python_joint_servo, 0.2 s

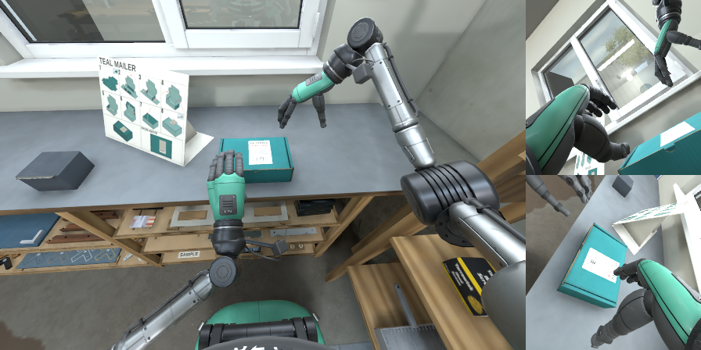R joints 68 23 -27 76 70 -101 -50, 590 -150 963, 3 -8 -100, 17 98 -7, 96, tips 15 -12 123, 21 106 124, 4 107 125, -12 107 122, -27 102 103. L joints 5 26 -52 126 90 56 -95, 451 37 927, 94 1 -34, -34 1 -94, 60, tips 15 -9 125, 21 -84 125, 4 -84 125, -12 -85 121, -27 -87 110. Torso joints 212. Base. Head -4 40. Camera 154 -5 1256, 64 -5 -76, -6 -100 1
right.servo_j([1.192, 0.410, -0.468, 1.321, 1.217, -1.761, -0.867])
right.gripper.move(0.096)
right.move_thumb(0.015, -0.012, 0.123)
right.move_index(0.021, 0.106, 0.124)
right.move_middle(0.004, 0.107, 0.125)
right.move_ring(-0.012, 0.107, 0.122)
right.move_little(-0.027, 0.102, 0.103)
left.servo_j([0.090, 0.446, -0.910, 2.199, 1.574, 0.983, -1.656])
left.gripper.move(0.060)
left.move_thumb(0.015, -0.009, 0.125)
left.move_index(0.021, -0.084, 0.125)
left.move_middle(0.004, -0.084, 0.125)
left.move_ring(-0.012, -0.085, 0.121)
left.move_little(-0.027, -0.087, 0.110)
torso.move(0.212)
base.move(0.000, 0.000, 0.000)
head.move(-0.061, 0.707)

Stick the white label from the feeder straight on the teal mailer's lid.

finish()
